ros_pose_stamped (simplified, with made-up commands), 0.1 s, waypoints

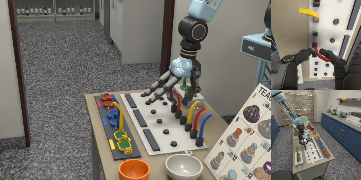R 611 10 80, 9 -2 -100, 96 -28 9, 22, tips 0 -23 176, 30 125 157, 0 22 178, -30 125 157. Base. Camera 1350 908 630, -47 -78 -41, -86 50 3
pose: {position: {x: 0.6112, y: 0.0099, z: 0.0798}, orientation: {x: 0.799, y: 0.600, z: 0.027, w: 0.035}}
gripper: {position: 0.0215}
thumb: {thumb_x: 0.0000, thumb_y: -0.0232, thumb_z: 0.1756}
index: {index_x: 0.0303, index_y: 0.1251, index_z: 0.1567}
middle: {middle_x: 0.0000, middle_y: 0.0216, middle_z: 0.1778}
ring: {ring_x: -0.0303, ring_y: 0.1248, ring_z: 0.1567}
base: {forward: 0.0000, left: 0.0000, turn_left: 0.000}

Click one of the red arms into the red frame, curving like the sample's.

pose: {position: {x: 0.6113, y: 0.0100, z: 0.0777}, orientation: {x: 0.797, y: 0.603, z: 0.022, w: 0.031}}
gripper: {position: 0.0138}
thumb: {thumb_x: 0.0000, thumb_y: -0.0192, thumb_z: 0.1756}
index: {index_x: 0.0303, index_y: 0.1251, index_z: 0.1568}
middle: {middle_x: 0.0000, middle_y: 0.0177, middle_z: 0.1778}
ring: {ring_x: -0.0303, ring_y: 0.1253, ring_z: 0.1567}
